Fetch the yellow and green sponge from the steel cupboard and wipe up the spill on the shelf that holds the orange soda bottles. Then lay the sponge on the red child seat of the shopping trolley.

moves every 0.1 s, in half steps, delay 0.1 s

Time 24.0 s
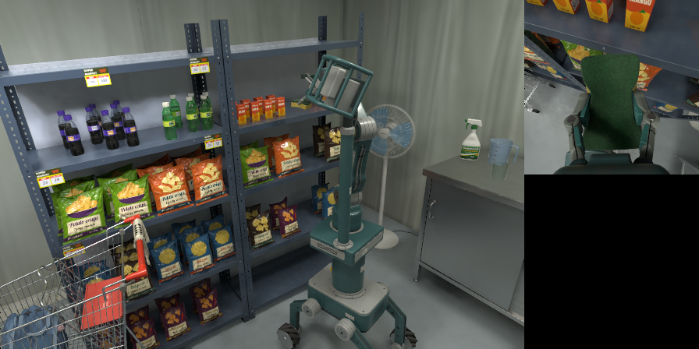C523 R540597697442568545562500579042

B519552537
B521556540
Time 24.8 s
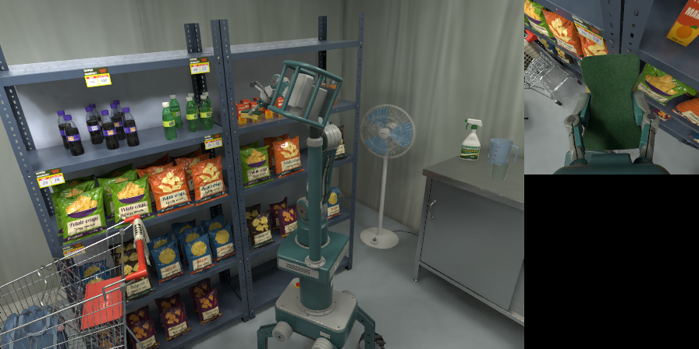C523 R470597650432568528538500592042

B525570550
B525570550
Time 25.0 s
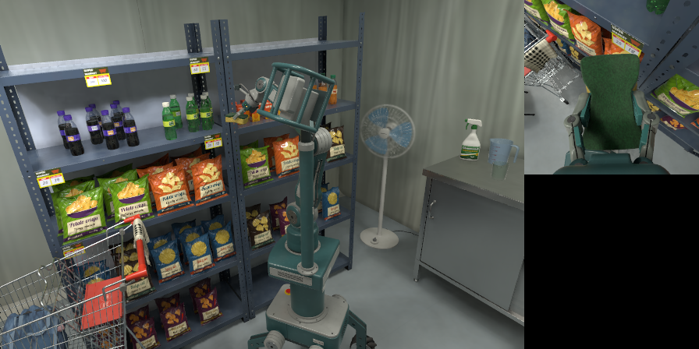C523 R454597634430568523531500595042

B525569549
B524568548
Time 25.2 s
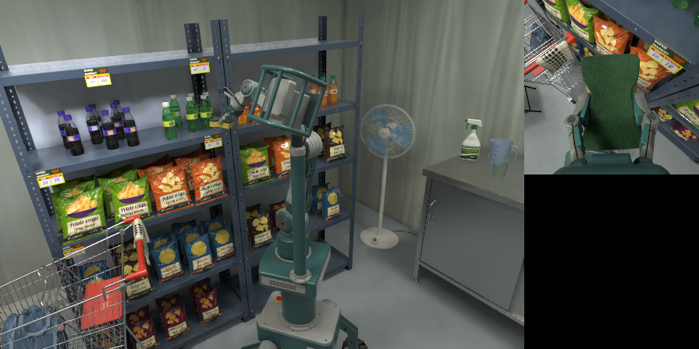C523 R442597621429568519526500597042

B524567548
B523565546
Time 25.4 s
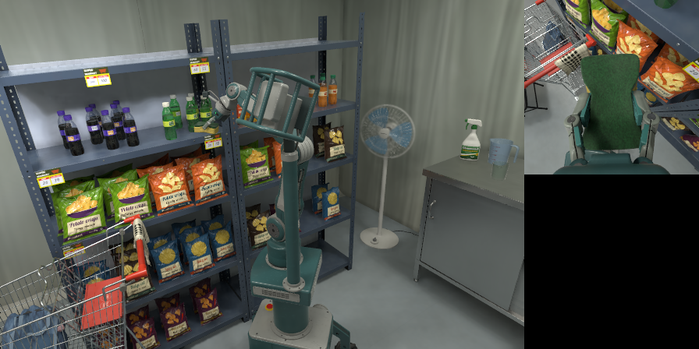C523 R425597600428568512517500599042

B523562544
B522559542
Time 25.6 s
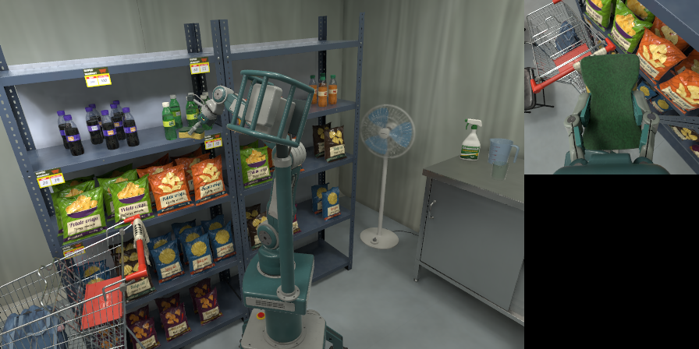C523 R416597586427568509512500599042

B521556540
B519552538
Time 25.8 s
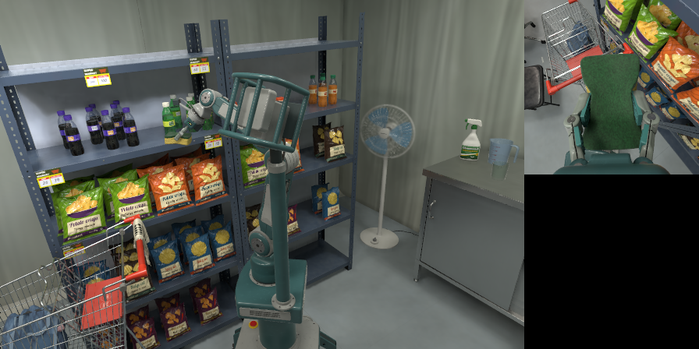C523 R404597566427568503504500600042

B517548535
B516543531
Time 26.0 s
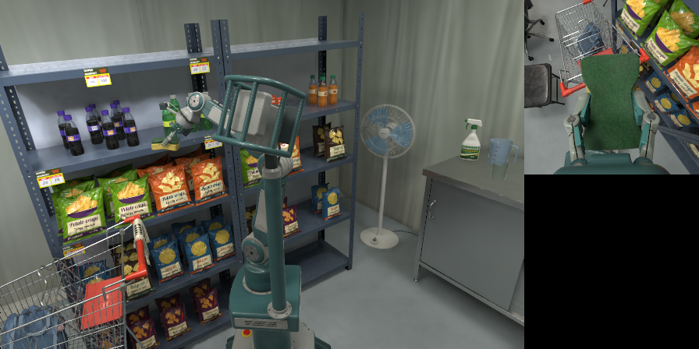C523 R397597551427568499499500600042

B515538527
B513533524
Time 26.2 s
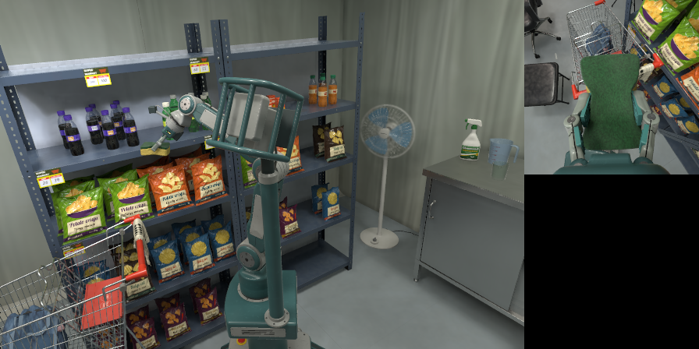C523 R392597539427568496495500600042

B511528520
B508522516
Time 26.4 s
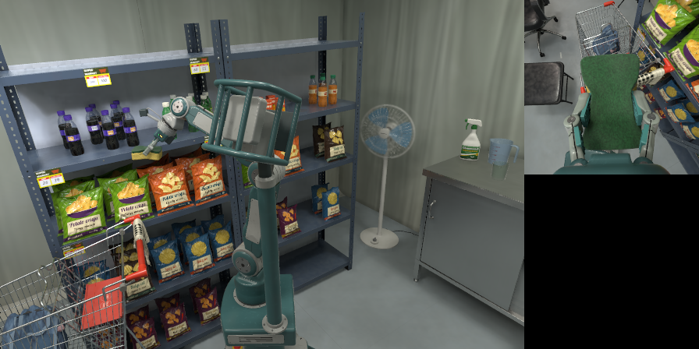C523 R388597531427568494492500600042

B506517512
B504511508
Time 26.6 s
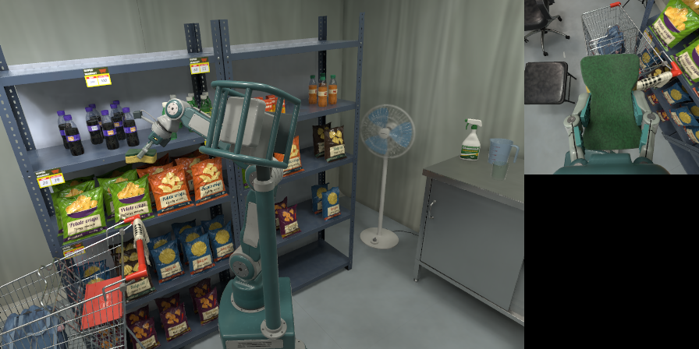C523 R386597526427568493490500600042

hold
hold
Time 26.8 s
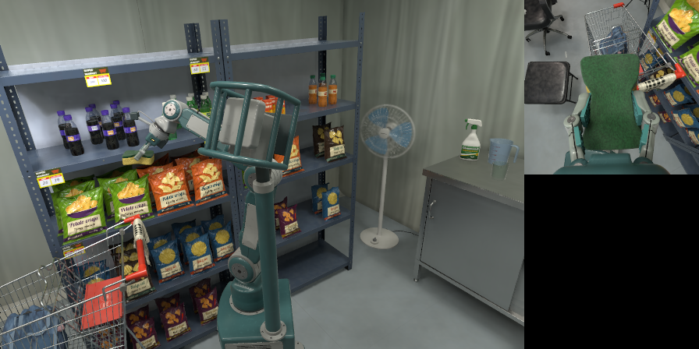C523 R385597523427568492489500599042

hold
hold
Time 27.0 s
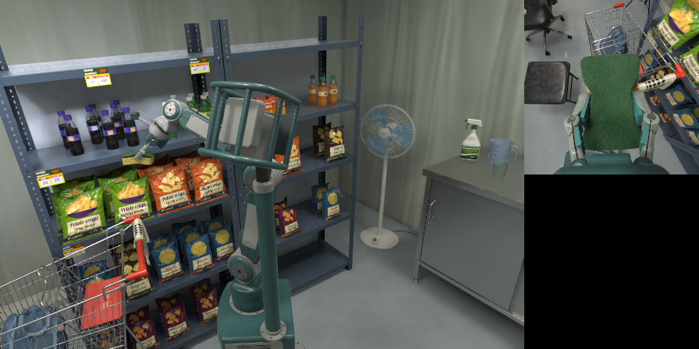C523 R386597524427568492489500599042

hold
R485516504
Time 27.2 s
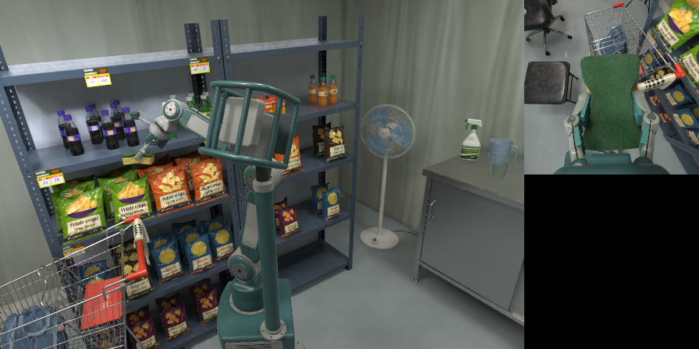C523 R386597524427568492489500599042

R466536512500498500500
R447558518498496499500
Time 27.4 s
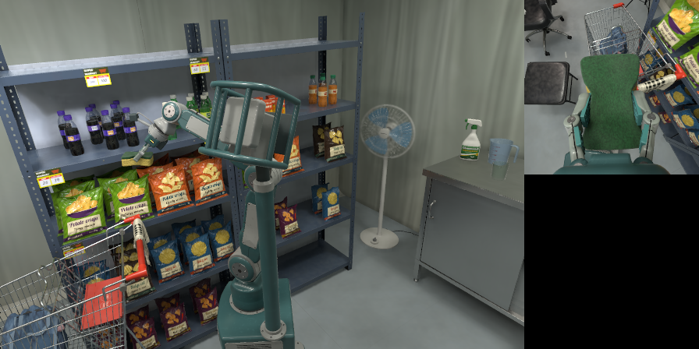C523 R382601525427568492489500599042

R436572520497496500500
R430584518496496502500
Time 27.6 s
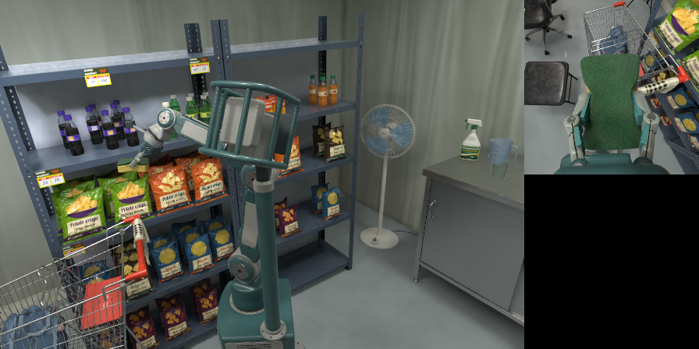C523 R377607526428568490487501599042

R433586513496496502500
R436588510496496502500
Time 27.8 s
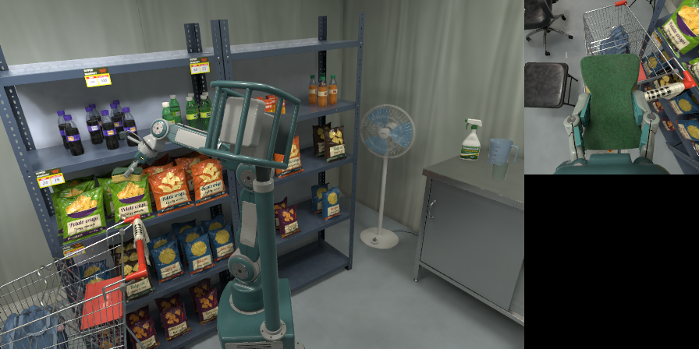C523 R369616528427568488486502599042

R436588506495496504500
R440588501494498505500
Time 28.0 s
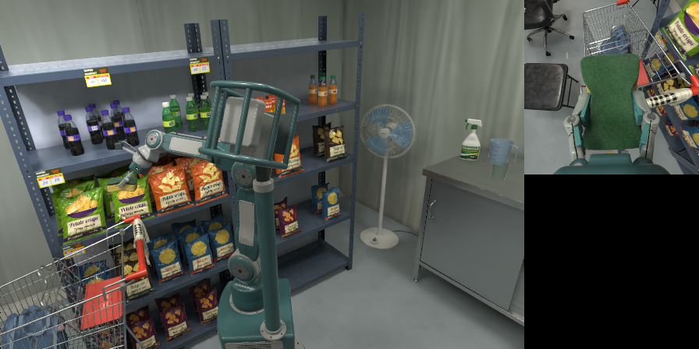C523 R362626529427567486484504599042

R441590496492500507500
R440592494492502507500
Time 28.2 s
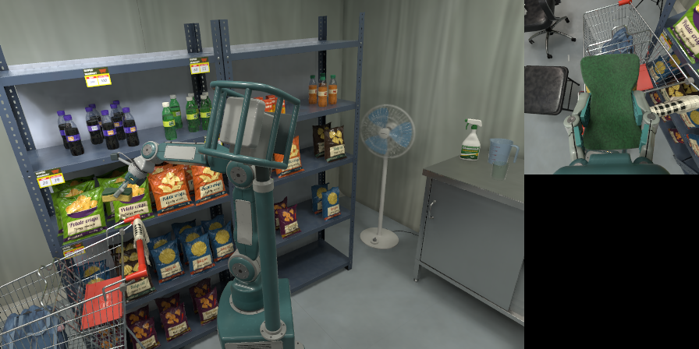C523 R356636528426565484483506598042

R440592494492506507500
R440590491492510507500
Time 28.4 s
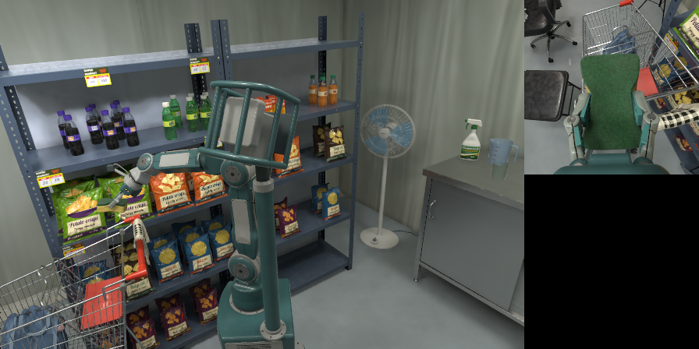C523 R349646528424563483484508598042

R441590492494514508500
R442592495496516505500
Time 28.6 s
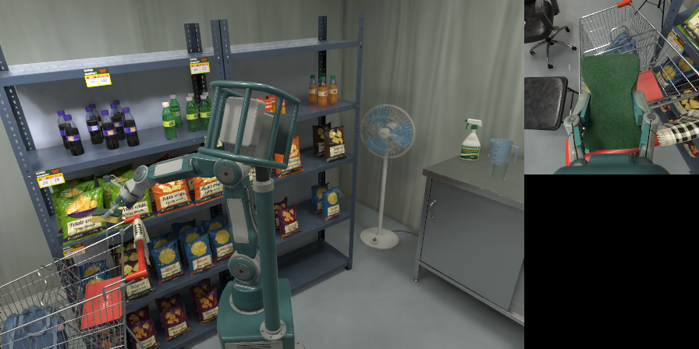C523 R342656527422561484488510599042

R444594499500520503500
R446594500507524500500
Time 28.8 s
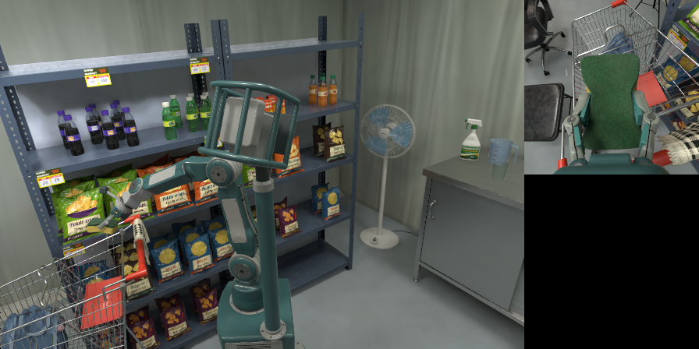C523 R334669526420560491496511599042

R448594500511526498500
R447594498513528499500
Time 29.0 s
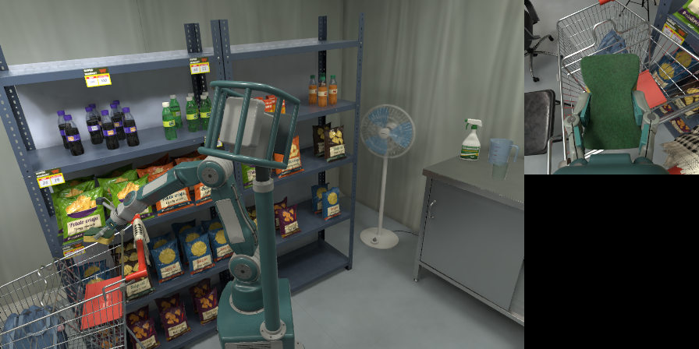C523 R329680526421561501506507600042

R442592498517530500500
R441590496519532501500
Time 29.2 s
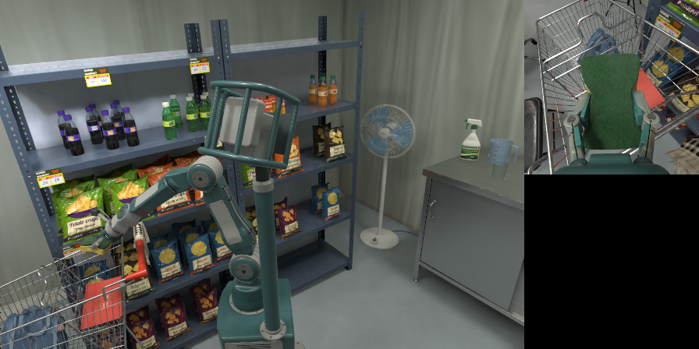C523 R324688526421561509514503599042

R439584495518534503500
R444574499510536503500
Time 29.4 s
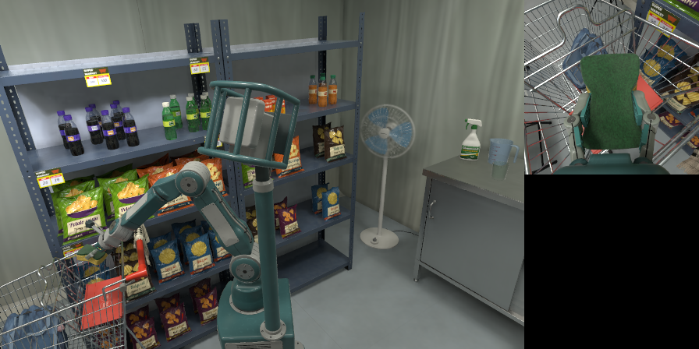C523 R318698526423560523525496597042

R452566505502538501500
R463558513494538501500
